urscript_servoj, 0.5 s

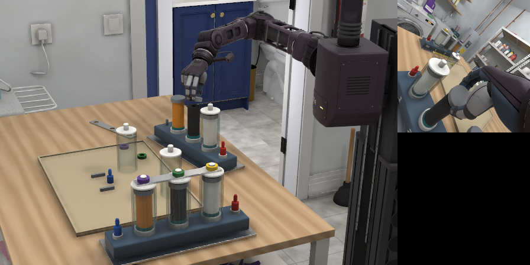R joints 105 72 -102 118 110 -37 -20, 460 -154 181, 16 25 -96, 51 80 30, 40, tips 13 11 105, 20 64 105, 5 64 105, -9 36 47, -18 35 43. Torso joints 668. Base. Camera 755 1713 847, -15 -91 -38, -99 16 1
servoj([1.8255, 1.2581, -1.7841, 2.0644, 1.9274, -0.6432, -0.3451])
rq_move(128)
set_thumb([0.013, 0.011, 0.105])
set_index([0.020, 0.064, 0.105])
set_middle([0.005, 0.064, 0.105])
set_ring([-0.009, 0.036, 0.047])
set_little([-0.018, 0.035, 0.043])
set_torso([0.668])
set_base([0.000, 0.000, 0.0000])

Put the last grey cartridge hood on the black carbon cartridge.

servoj([1.8092, 1.2573, -1.7869, 2.0637, 1.9259, -0.6310, -0.3591])
rq_move(175)
set_thumb([0.014, 0.027, 0.103])
set_index([0.019, 0.055, 0.104])
set_middle([0.005, 0.057, 0.104])
set_base([0.000, 0.000, -0.0004])
